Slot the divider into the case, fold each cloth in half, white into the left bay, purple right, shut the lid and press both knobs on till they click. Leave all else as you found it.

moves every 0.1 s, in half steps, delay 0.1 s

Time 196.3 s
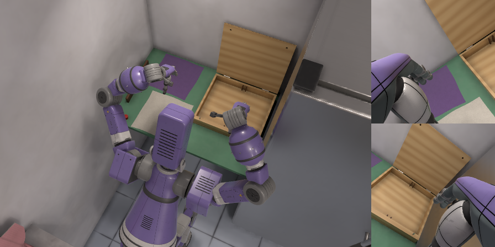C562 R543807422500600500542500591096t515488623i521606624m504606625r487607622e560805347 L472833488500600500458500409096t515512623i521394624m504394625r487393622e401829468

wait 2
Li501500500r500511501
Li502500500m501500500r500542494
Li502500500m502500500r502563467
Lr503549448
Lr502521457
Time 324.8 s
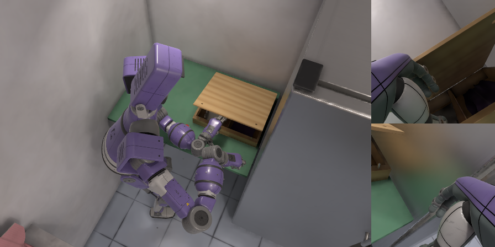C562 R544877399501600500599499511056t514511624i524582625m506582625r490540566e501823322 L537895464541570559464572440040t515481624i524426625m506426626r490459566e452879471

L500518500
L500518500
L499516498
L499514498m500499500
L500512500
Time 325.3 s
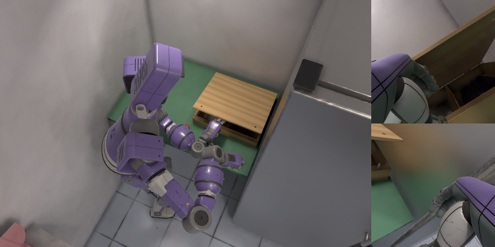C562 R544877399501600500599500511056t514511624i524582625m506582625r490540566e501824322 L537900464541570559464572440040t515481624i524426625m506426625r490459566e451879470

L500512500m500498501
L500512500e509500506
L500510500e512500511
L501510502e511500510
L498512501
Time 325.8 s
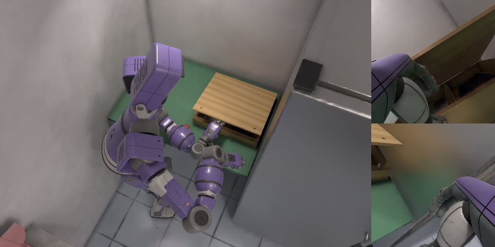C562 R544877399500600500599500511056t514511624i524582625m506582625r490540566e501824322 L537902464541570559464572440041t515481624i524426625m506425626r490459566e453879471

L500510500
L500510500m499500500
L500508500
Lm500501500
hold
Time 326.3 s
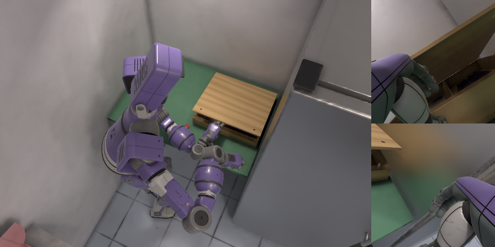C562 R544877399500600500599500511056t514511624i524582625m506582625r490540566e501824322 L537905464541570559464572440040t515481624i524426625m506425626r490459566e453879472

hold
L500502496500500500500
L497504492502502499500
L496504486502504496500m500499499
L495506484502504496500
L494508483503506498500
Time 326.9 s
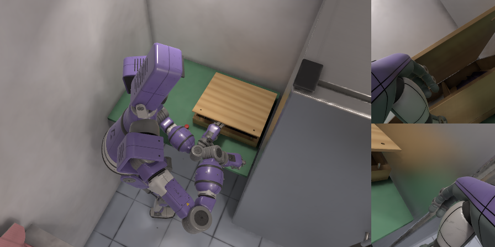C562 R544877399500600500599500511056t514511624i524582625m506582625r490540566e501824322 L537906462543568559464573442040t515481624i524426625m506426625r490459566e453879471

L494508483505506497500e507500503
L495508484505504497500e508498502
L496506486503504498500m501498501e506498498
L495504489e504500500
L496504491502502499500e507500503
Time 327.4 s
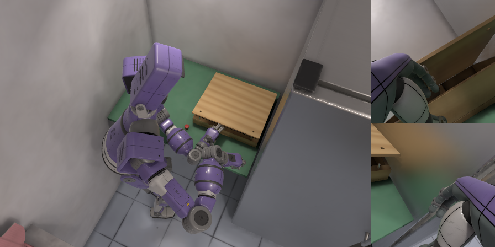C562 R545877399501600500599500511056t514511624i524582625m506582625r490540566e501823322 L535908458548565559464576446040t515481624i524426625m507426625r490459566e454879470

L497504492
L497504492m500499500
L497504495500500500500
L497502495m499499500
L497502495
